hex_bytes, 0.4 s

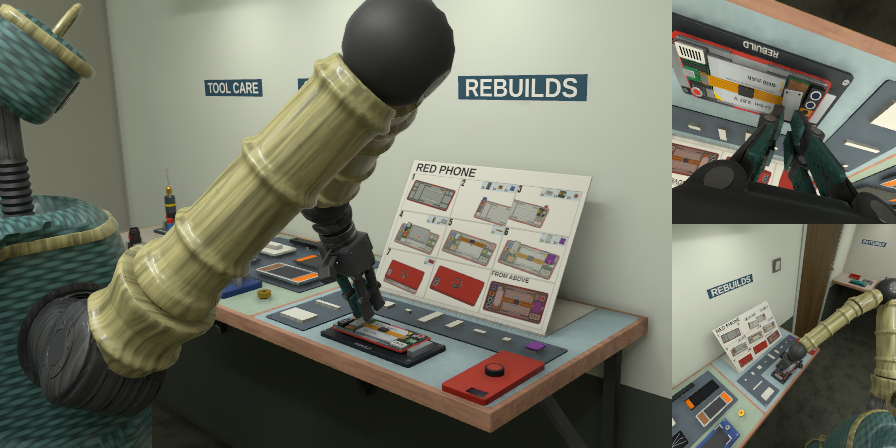R 38 437 1237, 29 91 28, -68 0 73, 12. Camera 494, -1 23 97, 100 4 0

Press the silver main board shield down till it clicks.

825803868800800800EE4
